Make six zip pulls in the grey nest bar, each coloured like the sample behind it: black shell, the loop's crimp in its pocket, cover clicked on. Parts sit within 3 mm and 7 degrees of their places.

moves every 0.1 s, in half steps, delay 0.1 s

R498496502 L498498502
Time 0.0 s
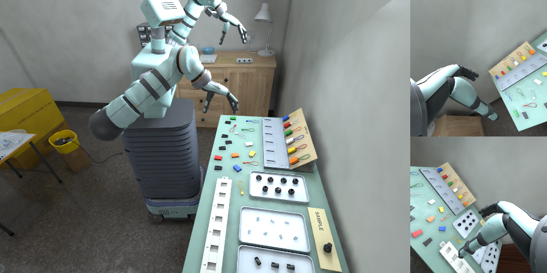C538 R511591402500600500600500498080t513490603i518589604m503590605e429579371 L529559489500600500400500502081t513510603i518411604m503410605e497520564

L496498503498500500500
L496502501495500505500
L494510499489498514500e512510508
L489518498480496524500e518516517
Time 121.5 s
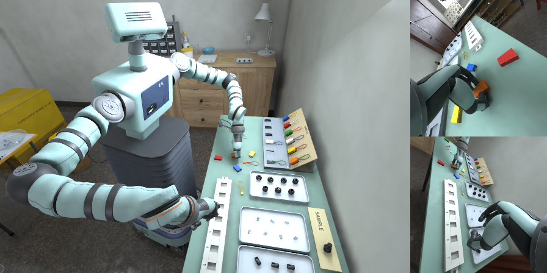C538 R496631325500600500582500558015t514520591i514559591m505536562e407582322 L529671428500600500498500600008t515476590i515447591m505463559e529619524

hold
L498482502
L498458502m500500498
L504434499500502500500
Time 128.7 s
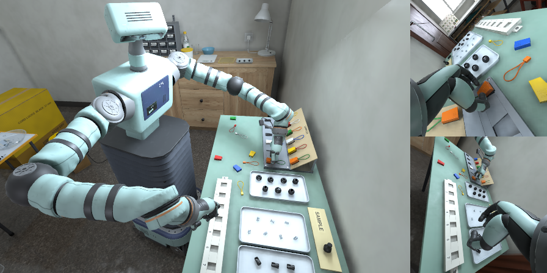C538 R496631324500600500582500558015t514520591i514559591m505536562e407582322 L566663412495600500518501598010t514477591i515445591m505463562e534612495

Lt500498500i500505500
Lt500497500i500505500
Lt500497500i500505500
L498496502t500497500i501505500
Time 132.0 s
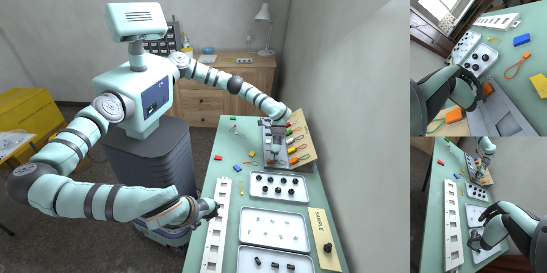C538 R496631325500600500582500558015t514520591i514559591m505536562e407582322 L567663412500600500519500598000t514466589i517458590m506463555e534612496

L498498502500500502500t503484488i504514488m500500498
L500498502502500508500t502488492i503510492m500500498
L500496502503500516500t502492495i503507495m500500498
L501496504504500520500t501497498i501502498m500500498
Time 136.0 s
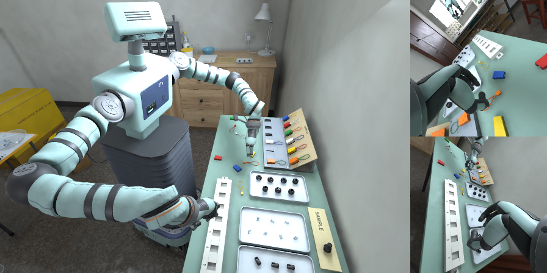C538 R496632325500600500582500558015t514520591i514559591m505536562e407582322 L541658416498600492514508599009t514476590i515445592m505463562e533615514

hold
hold
hold
hold
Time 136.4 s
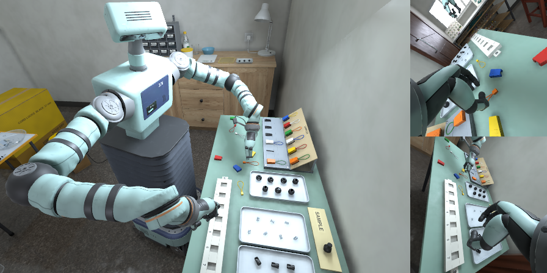C538 R496632325500600500582500558015t514520591i514559591m505536562e407582322 L541661416498600492515508599009t514476590i515445592m505463562e532617514

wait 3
L492510502
L485524499
L487528498
L490528502
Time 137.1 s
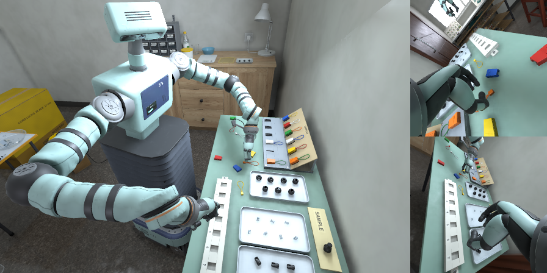C538 R496632325500600500582500558015t514520591i514559591m505536562e407582322 L539665416498600492515508599009t514476590i515445592m505463562e531618514

L494524501
L496518503
L498512502
L500508502
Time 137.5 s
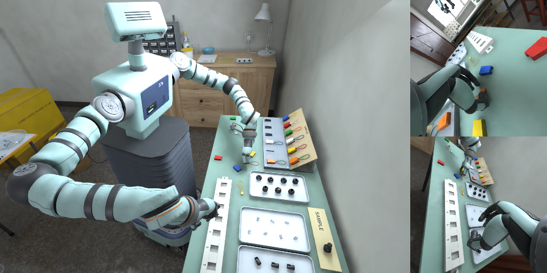C538 R496632325500600500582500558015t514520591i514559591m505536562e407582322 L538670416498600492515508599009t514476590i515445592m505463562e530622513

hold
L498498502
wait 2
Lt500495500i500505500
hold
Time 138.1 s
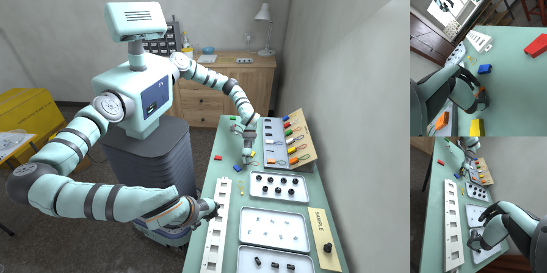C538 R496632325500600500582500558015t514520591i514559591m505536562e407582322 L538671416498600492515508599009t514475590i515445592m505463562e530622513

Li500505500
Li501506499
hold
Lt500498500i501505500
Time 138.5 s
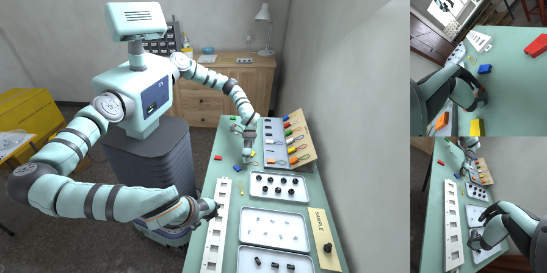C538 R496632325500600500582500558015t514520591i514559591m505536562e407582322 L538671416498600492515508599001t515471590i515452592m505463562e530622513

Lt500501500i500501500
Li500501499m500500499
Lt500500499m500500498
Lt500498499i500502499m500500497
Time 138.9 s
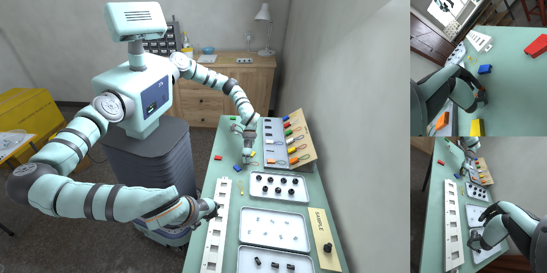C538 R496632325500600500582500558015t514520591i514559591m505536562e407582322 L538671416498600492515508599001t514472590i516453592m505463562e530622513

hold
hold
L498474502501500504500
L500448502502500508500
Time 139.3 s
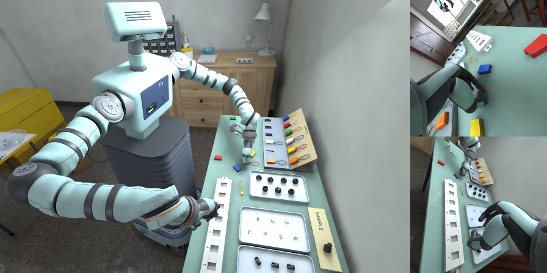C538 R496632325500600500582500558015t514520591i514559591m505536562e407582322 L538671416498600492515508599000t514471590i516454592m505463559e530622513

L505426505503498507500
L511416512505498507500
R498496502 L532436537509500502500
L553464563510500500500
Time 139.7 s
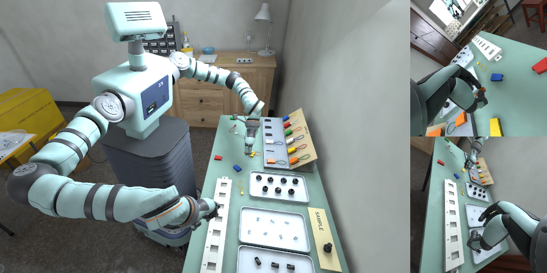C538 R496632325501600500582500558015t514520591i514559591m505536562e407582322 L540655418493600495514506599000t514471590i516454592m505463559e534614514

L565482575510500500500
L568492578510500498500
L566496579510500498500
L566496577510500498500
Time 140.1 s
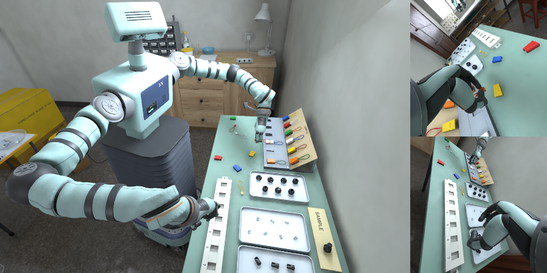C538 R496631325500600500582500558015t514520591i514559591m505536562e407582322 L555652434494600503513498599000t514471590i516454592m505463559e534607522

L568498577512500498500
L565502575512502498500
L561502572509500494500
L553506565508500490500
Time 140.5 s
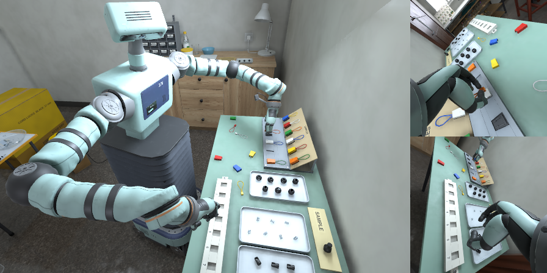C538 R496632325500600500582500558015t514520591i514559591m505536562e407582322 L570653451495599510514491599000t514471590i516454592m505463559e534604527

L540518549508500486500
L524528530505500483500
L509528515500500480500
L499522506498500480500
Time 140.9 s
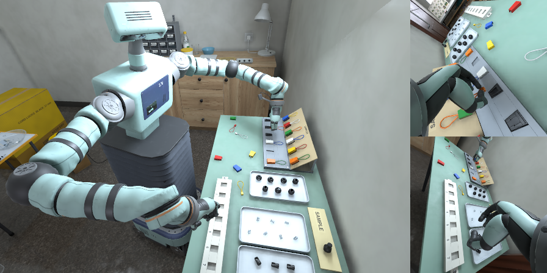C538 R496631325500600500582500558015t514520591i514559591m505536562e407582322 L578658460506599514513485598000t514471590i516454592m505463559e533604530

L496510503500500488500
hold
L498498500500500498500
hold
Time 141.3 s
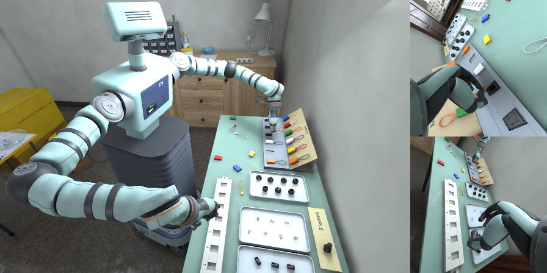C538 R496631325500600500582500558015t514520591i514559591m505536562e407582322 L578660460513598514511485598000t514471590i516454592m505463559e531606533

L498496500
hold
hold
L493506503501496504500
L487514505502494510500
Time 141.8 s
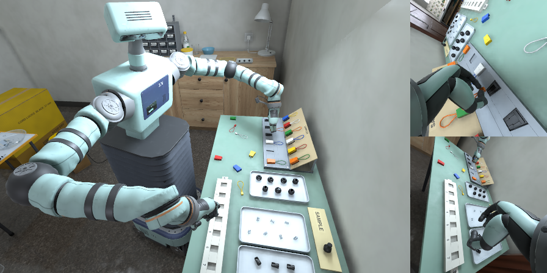C538 R496631325500600500582500558015t514520591i514559591m505536562e407582322 L578660460513598514511485598000t514471590i516454592m505463559e531606533

L488516502500494512500
L492516502500494510500
L494514503
L496510503
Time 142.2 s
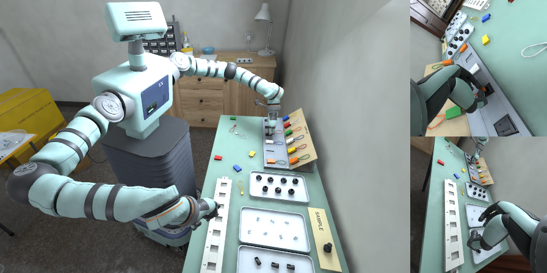C538 R496632325500600500582500558015t514520591i514559591m505536562e407582322 L576665460505599515508485599000t514471590i516454592m505463559e531607532

L498506500
L498504500
hold
L498498500
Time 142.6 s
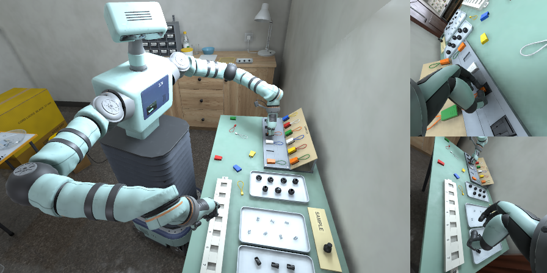C538 R496631325500600500582500558015t514520591i514559591m505536562e407582322 L575667460505599515508485599000t514471590i516454592m505463559e531609532

hold
L496498501498500502500
L498498500491500508500
L501498504485502515500
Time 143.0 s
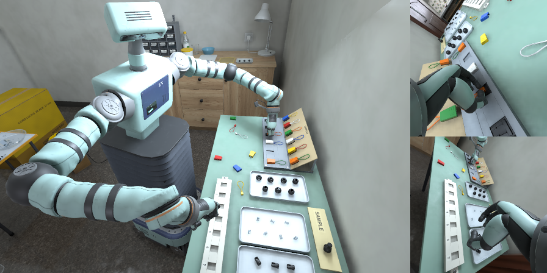C538 R496631325500600500582500558015t514520591i514559591m505536562e407582322 L575667460504599513508486599000t514471590i516454592m505463559e531609532

L501500506481502520500
L501502504481502518500
L500498502488502511500
hold
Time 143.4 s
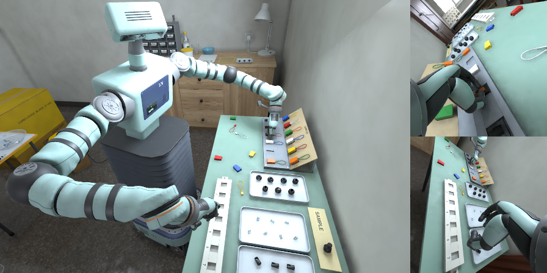C538 R496631325500600500582500558015t514520591i514559591m505536562e407582322 L575667460491600500510501599000t514471590i516454592m505463559e530612530

hold
Lt501498500i500501500
Lt500499500
Lt500501500i500499500
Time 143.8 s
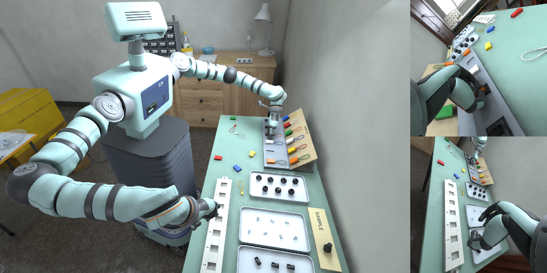C538 R496631325500600500582500558015t514520591i514559591m505536562e407582322 L575667460490600500511501599000t514471590i515454592m505463559e530613530

Lt500502500
Lt500503500i500497500
Lt500504500i499494500m500500501
Lt500502500i499494500m500500502
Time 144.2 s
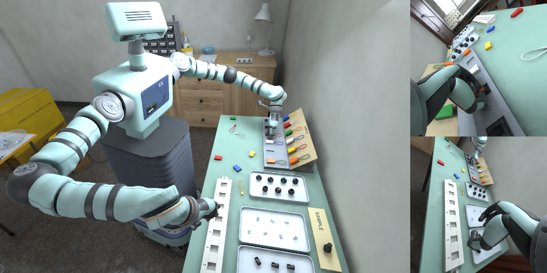C538 R496631325500600500582500558015t514520591i514559591m505536562e407582322 L575667460490600500511501599003t514473590i516452592m505463559e530613530

hold
Lm500500502
hold
hold
L498476500t500501500i500499500m500500501
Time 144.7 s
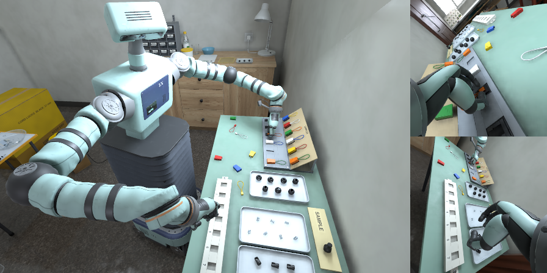C538 R496631325500600500582500558015t514520591i514559591m505536562e407582322 L575667460490600500511501599007t514475590i515447592m505463562e530613530

L494452503500504500500
L481436506498512498500
L461434510495522497500
L434452517495528497500
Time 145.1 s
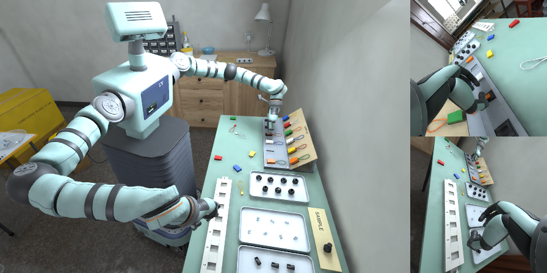C538 R496632325500600500582500558015t514520591i514559591m505536562e407582322 L573657461491600499517502599008t514475590i515446592m505463562e530609533

L412476521495528497500e480484553
L401492523493528497500
L401498523494530499500
L407504522494528499500
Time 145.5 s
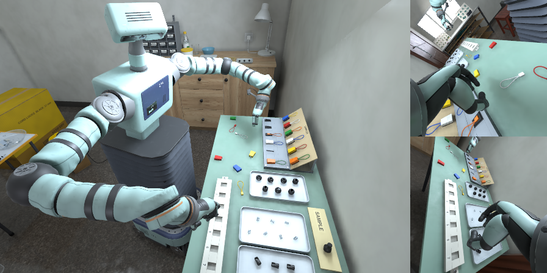C538 R496631325500600500582500558015t514520591i514559591m505536562e407582322 L554652465495600497537505593008t514476590i515446592m505463562e526605544

L416512520494526499500
L441524513496522501500
L465534509496516501500
L483532505496512501500
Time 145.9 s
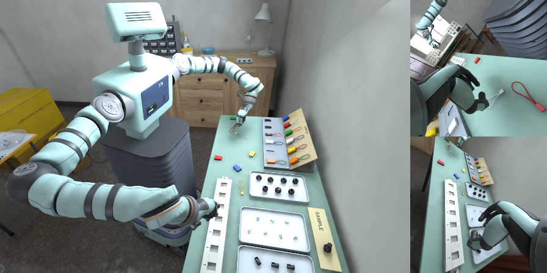C538 R496631325501600500582500558015t514520591i514559591m505536562e407582322 L539657468495600494553507584009t514476590i515446592m505463562e520605551

L494524503498508500500
L498512502500504500500
hold
hold
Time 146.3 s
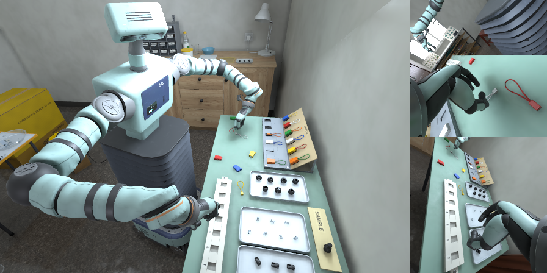C538 R496631325500600500582500558015t514520591i514559591m505536562e407582322 L538661469495600493558509581009t514476590i515446592m505463562e519609551

hold
L498498500
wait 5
L500498500
hold
hold
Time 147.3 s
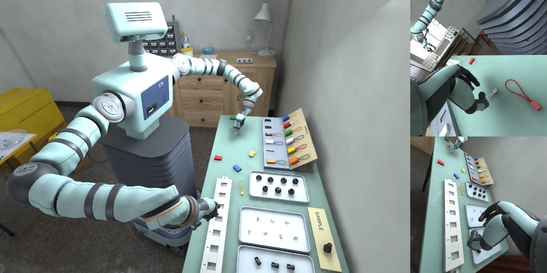C538 R496631325500600500582500558015t514520591i514559591m505536562e407582322 L538661468495600493557509581009t514476590i515446592m505463562e520609551

hold
L491510504
L485522507
L487526505
L489526504
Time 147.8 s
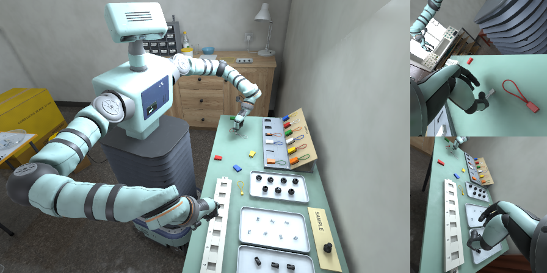C538 R496631325500600500582500558015t514520591i514559591m505536562e407582322 L536664469495600493557509581009t514476590i515446592m505463562e519611551

L494522503
L496518503
L498514500
L500508500
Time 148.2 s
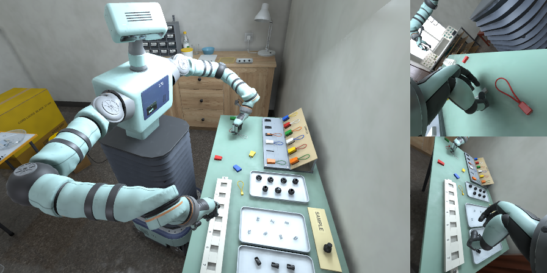C538 R496631325500600500582500558015t514520591i514559591m505536562e407582322 L535670469495600493557509581009t514476590i515446592m505463562e517614551

L498502502
hold
hold
hold
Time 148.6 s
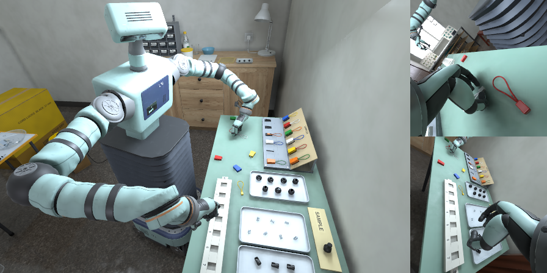C538 R496631325500600500582500558015t514520591i514559591m505536562e407582322 L535671469495600493557509581009t514476590i515446592m505463562e517614551

Lt500495500i500505500
hold
Li501505500
Li501506500
Li501506500
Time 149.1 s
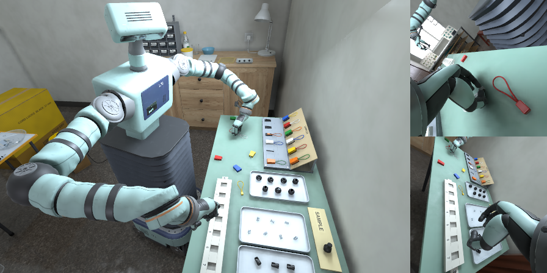C538 R496631325500600500582500558015t514520591i514559591m505536562e407582322 L535671469495600493557509581002t514471590i515451592m505463562e517614551

Lt500498500i500506499
Lt500501499i500502498
Lm500500498
Lt501500499
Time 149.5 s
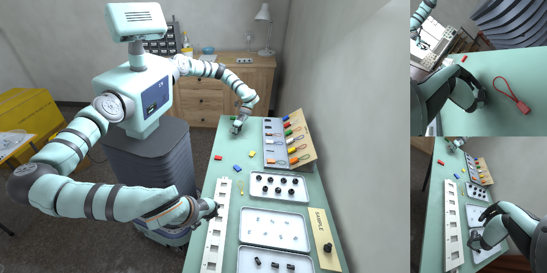C538 R496631325500600500582500558015t514520591i514559591m505536562e407582322 L535671469495600493557508581000t514472590i516454592m505463562e517614551

Lt501497500i500502500m500500497
hold
Lt500498500
hold
L500488500500500502500
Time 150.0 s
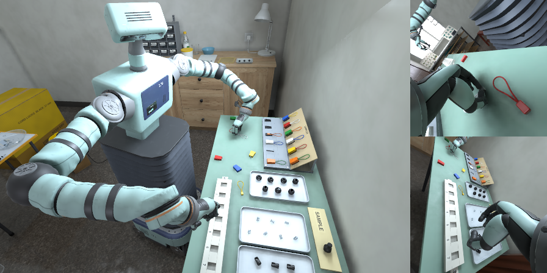C538 R496631325500600500582500558015t514520591i514559591m505536562e407582322 L535671469495600493557508581000t514472591i516454592m505463559e517614551

L500466500503500504500
L502440500505498505500
L504418501509492504500
L525424505510484500500
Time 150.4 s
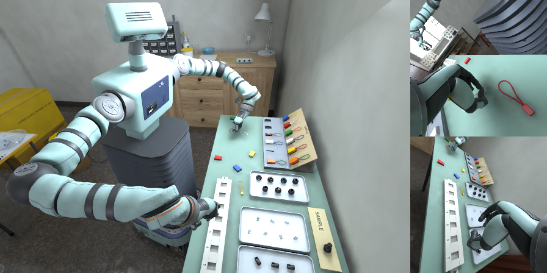C538 R496631325500600500582500558015t514520591i514559591m505536562e407582322 L535664469492600495557508582000t514472591i516454592m505463559e519610551

L561450511510480498500
L586474514509478496500
L596488514511476494500
L598496514511476494500
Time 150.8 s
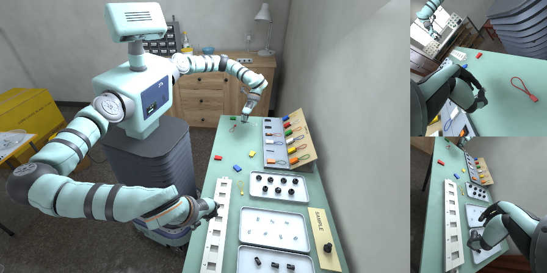C538 R496631325501600500582500558015t514520591i514559591m505536562e407582322 L547653471493600502545501589000t514472591i516454592m505463559e523602550

L596498514511478494500
L592500515511478492500
L586504514510480490500
L569514511508482486500
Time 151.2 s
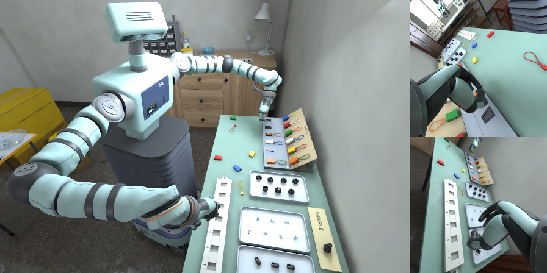C538 R496631325500600500582500558015t514520591i514559591m505536562e407582322 L569652474496599510528492596000t514472591i516454592m505463559e528602542

L546526507505484483500
L523530506502488479500
L507528505500492478500
L498518502499496482500
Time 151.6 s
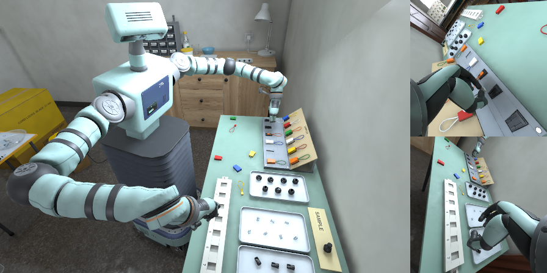C538 R496632325500600500582500558015t514520591i514559591m505536562e407582322 L581658476506599513516486598000t514472591i516454592m505463559e529604539

L496506501
hold
hold
hold
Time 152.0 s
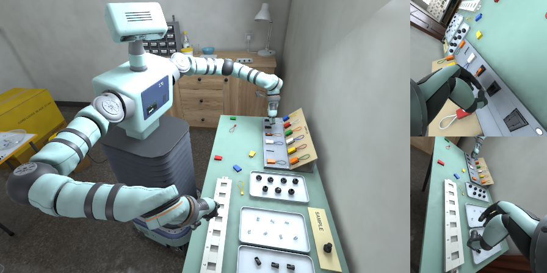C538 R496631325500600500582500558015t514520591i514559591m505536562e407582322 L581660476513598513513485598000t514472591i516454592m505463559e527605542

hold
L498496500500500498500
hold
L498498502t500497498
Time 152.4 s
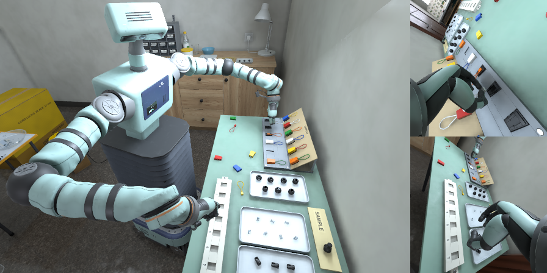C538 R496631325500600500582500558015t514520591i514559591m505536562e407582322 L581660476514598513513485598000t514472591i516454592m505463559e527605542

L498498502
hold
L494500501
L488508502501502496500
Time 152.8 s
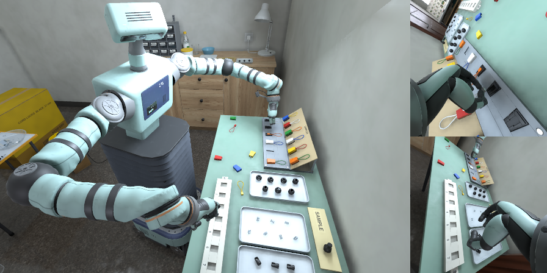C538 R496631325500600500582500558015t514520591i514559591m505536562e407582322 L581660476514598513513485598000t514471590i515454593m505463559e527605542

L484514503501502494500
L486516503499502494500e495502505
L492514502
L496510503500500498500
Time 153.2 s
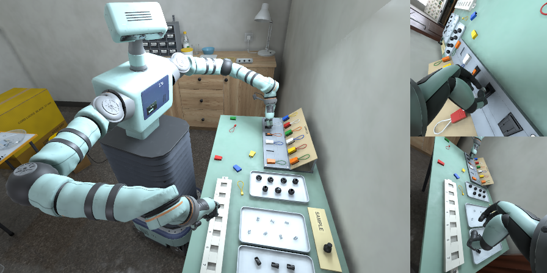C538 R496631325501600500582500558015t514520591i514559591m505536562e407582322 L579664476518598513513485598000t514471590i515454593m505463559e526606544

L498510502
L500506500
L498502500
hold
